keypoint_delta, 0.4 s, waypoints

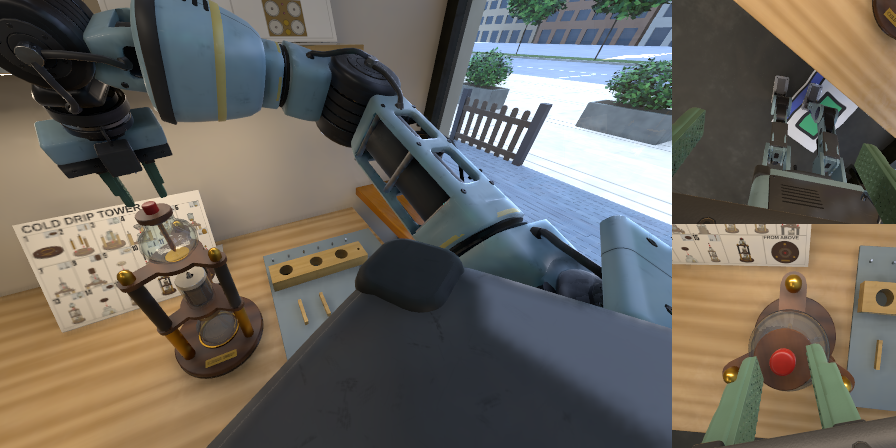R -302 194 327, -21 94 26, 77 0 64, 33. L -323 167 -23, 0 100 0, 64 0 77, 110. Base. Head -50 38. Camera 635, 0 62 79, 100 0 0

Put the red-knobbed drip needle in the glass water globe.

R542464466 L500500500 E500499
